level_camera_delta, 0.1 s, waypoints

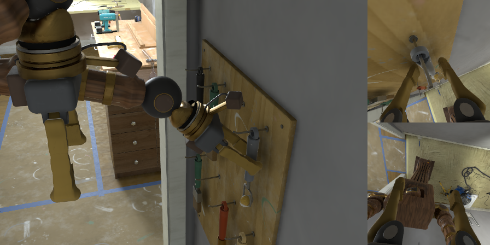R -139 265 373, 0 100 0, 17 0 -99, 100. L 125 406 586, 78 62 5, 6 0 -100, 44. Camera 1846, 0 49 87, 100 0 0

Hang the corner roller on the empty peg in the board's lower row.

R500500500500500500500 L500500500500500500460
